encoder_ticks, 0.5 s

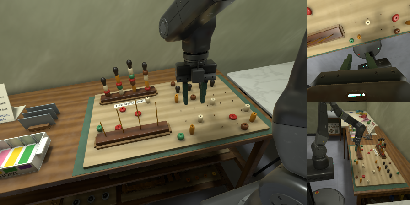R joints -13 20 104 5 62 26, 402 31 199, -14 4 -99, -27 -96 0, 42. Torso joints 472. Base. Camera 16 243 533, 77 -16 -61, -27 -96 -9
1897,2280,3237,2100,2757,2349,42,472,0,0,2048

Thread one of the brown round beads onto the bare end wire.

2075,2376,3225,2075,2801,2111,42,472,0,0,2048
